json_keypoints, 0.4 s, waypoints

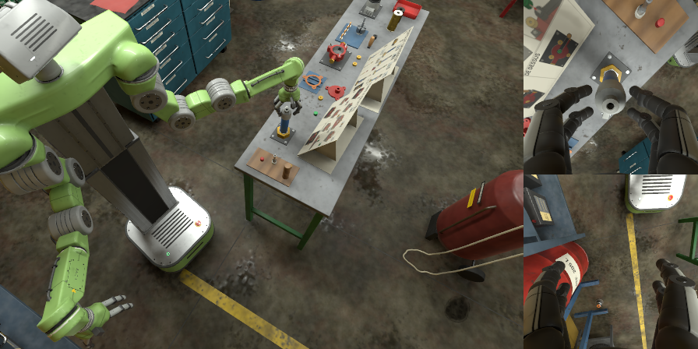R 434 -377 215, 0 0 -100, 0 100 0, 126, tips 18 -74 147, 18 74 147, -18 74 147, -18 -74 147. L 322 694 191, 0 0 -100, -67 -74 0, 52, tips 19 34 146, 18 -35 146, -18 -35 146, -18 34 146. Base. Camera 794 -93 1261, -28 37 -88, 76 65 3
{"right": {"points": [434.2, -376.8, 335.2, 434.0, -449.9, 215.2, 434.0, -303.8, 215.1], "thumb": [18.4, -73.8, 146.7], "index": [18.4, 73.6, 146.7], "middle": [-18.4, 73.6, 146.7], "ring": [-18.4, -73.6, 146.7]}, "left": {"points": [321.6, 693.8, 311.3, 297.3, 667.0, 191.3, 346.0, 720.5, 191.3], "thumb": [18.7, 33.8, 146.4], "index": [18.4, -34.5, 146.3], "middle": [-18.4, -34.6, 146.1], "ring": [-18.4, 34.1, 146.2]}, "base": [0.0, 0.0, 0.000]}

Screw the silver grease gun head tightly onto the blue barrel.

{"right": {"points": [434.2, -377.0, 335.2, 433.9, -450.0, 215.2, 433.9, -303.9, 215.2]}, "left": {"points": [321.9, 693.2, 293.4, 302.3, 671.7, 173.3, 342.3, 715.6, 173.6], "thumb": [18.7, 26.5, 146.4], "index": [18.4, -28.4, 146.3], "middle": [-18.4, -29.4, 146.1], "ring": [-18.4, 28.2, 146.2]}, "base": [0.1, -0.2, 0.000]}
